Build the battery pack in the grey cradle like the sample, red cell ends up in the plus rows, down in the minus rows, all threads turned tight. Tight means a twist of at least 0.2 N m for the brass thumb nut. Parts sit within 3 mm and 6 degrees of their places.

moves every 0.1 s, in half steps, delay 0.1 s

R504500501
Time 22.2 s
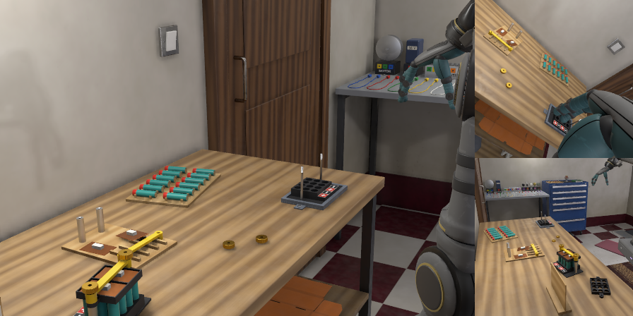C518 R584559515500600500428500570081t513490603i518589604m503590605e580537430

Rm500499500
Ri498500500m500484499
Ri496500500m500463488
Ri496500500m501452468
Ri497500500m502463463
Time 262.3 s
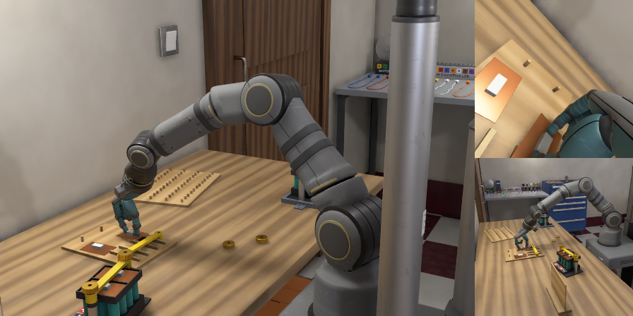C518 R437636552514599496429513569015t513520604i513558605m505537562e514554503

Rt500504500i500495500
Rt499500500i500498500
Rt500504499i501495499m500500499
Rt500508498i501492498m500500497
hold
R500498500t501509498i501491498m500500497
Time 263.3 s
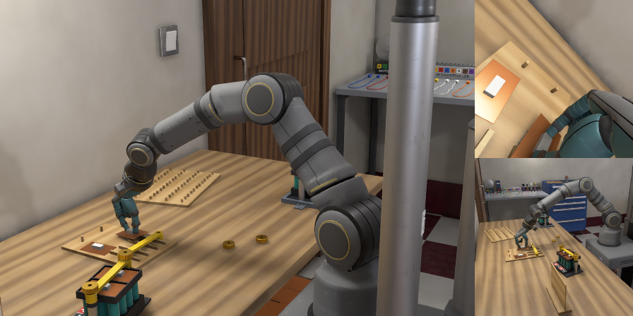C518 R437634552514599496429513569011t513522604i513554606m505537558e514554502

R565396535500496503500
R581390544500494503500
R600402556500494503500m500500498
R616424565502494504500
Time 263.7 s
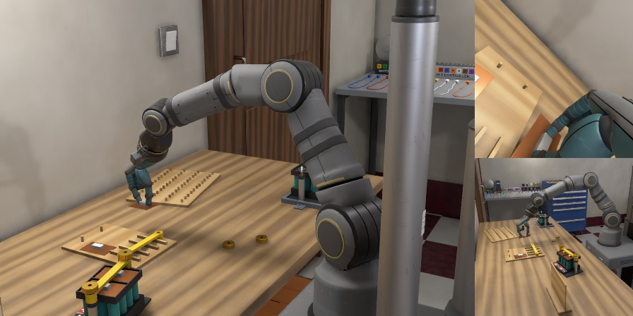C518 R447618558513599497427511568011t513522604i513554606m505537555e524547500

R628452572502492504500
R635474576500492506500m500501499
R638488576500492506500
R640496577500492506500e558502516
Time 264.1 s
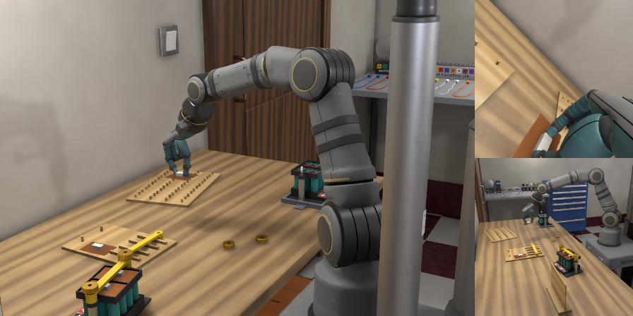C518 R465608568510599498424509565011t513522604i513554606m505537554e535543498

R640500577502490504500
R641500579500490503500
R641500579500492503500
R640500577502492504500
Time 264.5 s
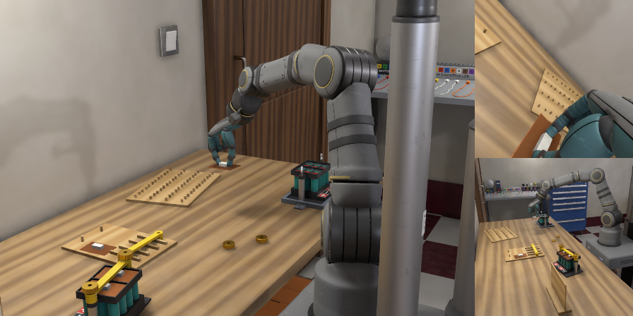C518 R492607583506600499420506560011t513522604i513554606m505538553e545544501

R640504577502492504500
R637508577500492506500
R632516573500492506500
R624522568500492506500
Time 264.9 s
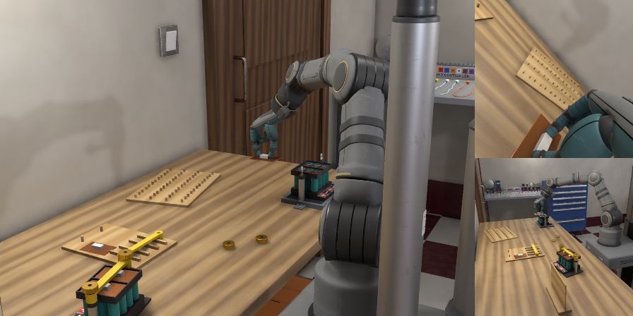C518 R517607597503600500417503556011t513522604i513554606m505538553e554550509

R612528561500492503500
R597532553500494503500
R566540537
R537544522
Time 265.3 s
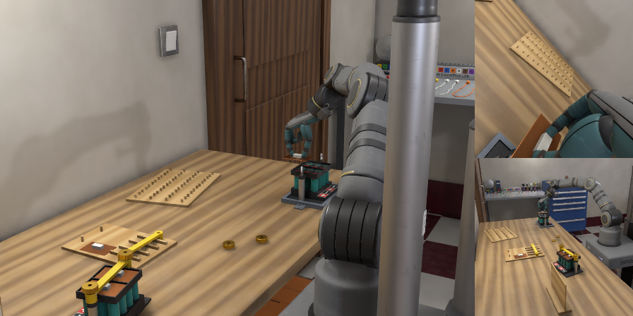C518 R535611607501600499415501553011t513522604i513554606m505538553e562561519

R512532508
R503516503
hold
hold
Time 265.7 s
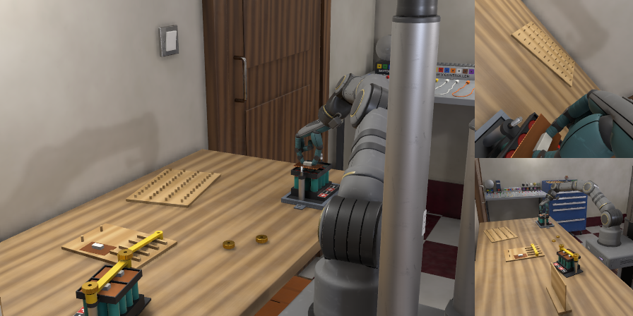C518 R542618611500600500414500552011t513522604i513554606m505538553e564566522

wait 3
R497500500
R496500499
hold
hold
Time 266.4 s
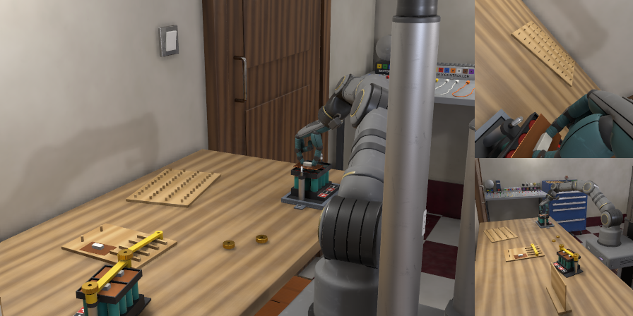C518 R542618611500600500415500552011t513522604i513554606m505538553e564565522

hold
R498500499498498514500
R500504500499496526500
R501508498499498526500
R500510500
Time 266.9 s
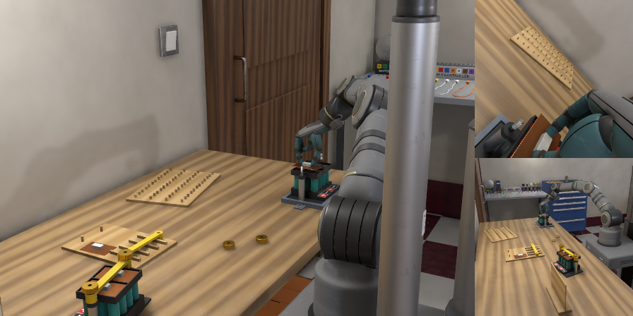C518 R541618610493600499414495551011t513522604i513554606m505538553e566567522

R500510500499500504500
hold
R504502501
R507500501501500496500
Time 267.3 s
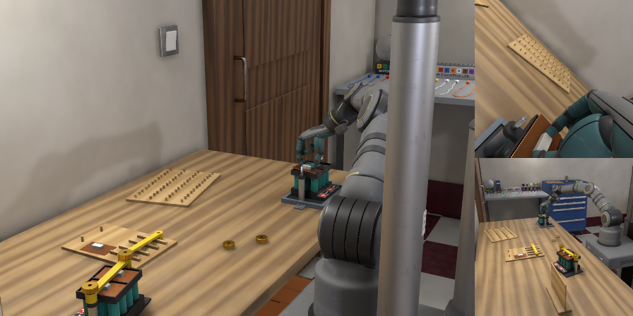C518 R541620610487599499415490551011t513522604i513554606m505538553e568569523

R504502501505500491500
R498504499508500485500
R494504498506500484500
R493504496506500484500
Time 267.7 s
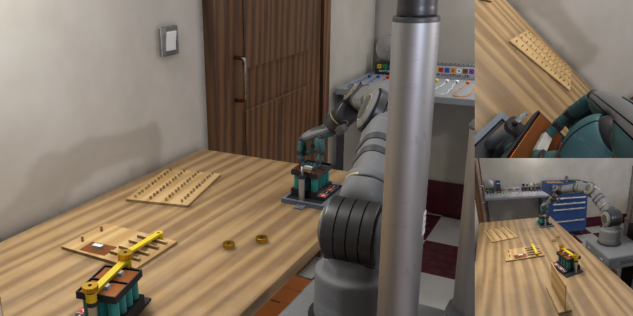C518 R542620610490600500414491551011t513522604i513555606m505538553e567568522

hold
R496502499
hold
hold
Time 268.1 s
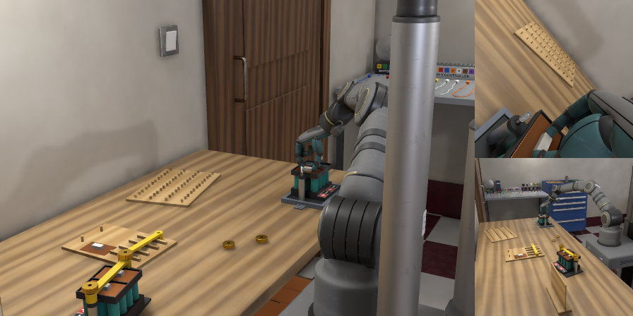C518 R542621610498600503414497550011t513522604i513555606m505538553e566565521

Rt500504499i500496499
Rt499500500i500499500
Rt500499500i500501500
R497498500t500498500i500502500
R493484499t500498500i500502500
R481468497501500498500t500497500i500503500
R448456489t500496500i500505500m500499503
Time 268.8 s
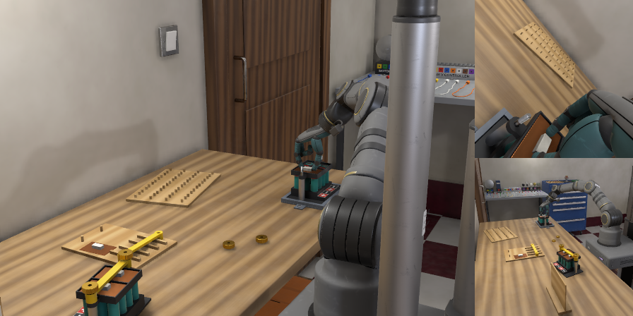C518 R541620610498600503414497550015t513520604i513557606m505538553e566565520

R411458480504498498500t500498500i500504499m500500505
R378466470505498497500m500500505
R363472465507498495500m500500505
R356480459505498494500i500499500m500500504
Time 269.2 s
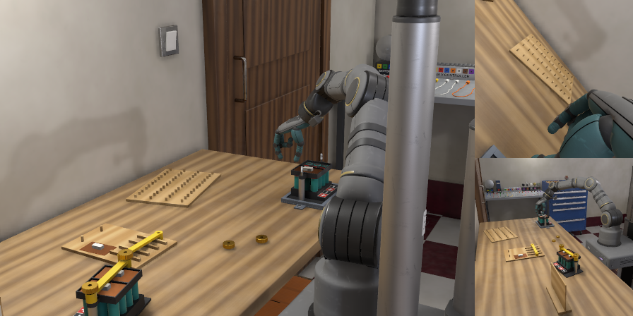C518 R526613607500600506413497550019t513518604i513561605m505537558e561559517

R354488457505496497500i500499500m500499504
R355494453505496497500
R356498449505498497500
R359498443507498495500
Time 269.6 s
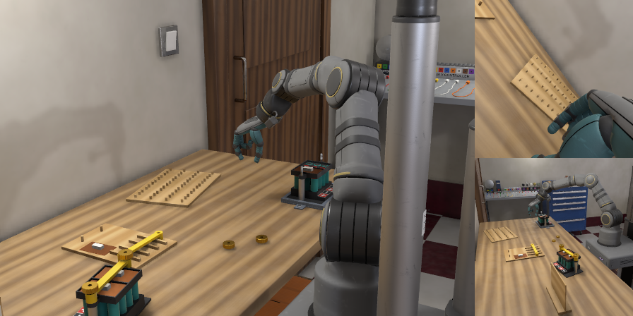C518 R501611599502600509412498548018t513518604i513561605m505536562e551552513

R360498438507498495500
R364498431505496497500
R368498427505498497500
R371500419505498497500
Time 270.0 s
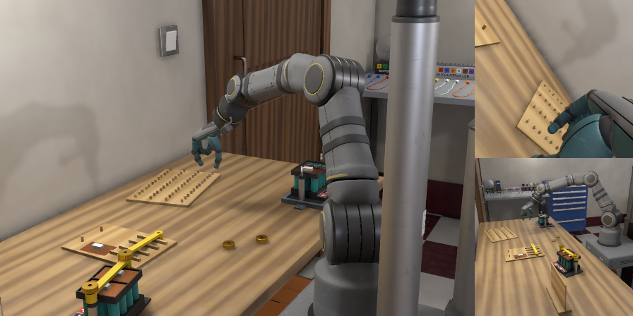C518 R477611588505599513412499547018t513518604i513560605m505536562e541549508

R375500415507498495500
R379500407505496497500
R383500403505496497500
R388502400505498497500e453498469
